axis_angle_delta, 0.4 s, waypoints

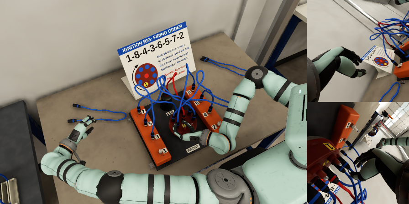R 396 169 172, 99 0 -16, -1 100 -9, 23, tips 13 21 104, 20 57 105, 6 57 105. L 524 513 241, 49 -57 -66, -40 52 -75, 22, tips 13 -22 105, 20 -57 105, 5 -57 105. Base. Camera 4 460 1052, 52 -22 -83, -43 -90 -3

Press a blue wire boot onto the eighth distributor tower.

right position: -2.8 -3.0 4.4; rotation: -0.04 0.77 -0.64 13.5; gripper: 2.3; thumb: 0.0 0.0 0.0; index: 0.0 0.0 0.0; middle: 0.0 0.0 0.0
left position: 0.0 0.0 -0.1; rotation: 0.82 0.55 0.13 0.1; thumb: 0.0 0.0 0.0; index: 0.0 0.0 0.0; middle: 0.0 0.0 0.0
base: 0.0 0.0 0.0
